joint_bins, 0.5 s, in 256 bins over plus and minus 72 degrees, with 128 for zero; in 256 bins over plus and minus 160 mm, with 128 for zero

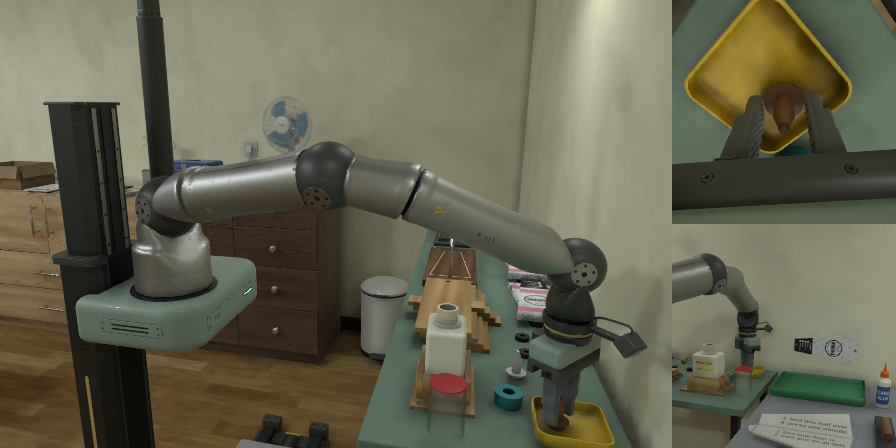R joints 23 72 36 50 -38 67 -134, 734 -109 32, 0 0 -100, -64 -77 0, 32. Torso joints 513. Camera 577 -810 466, -24 94 -23, 97 25 0

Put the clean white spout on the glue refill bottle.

128 118 130 133 131 134 128 103 128
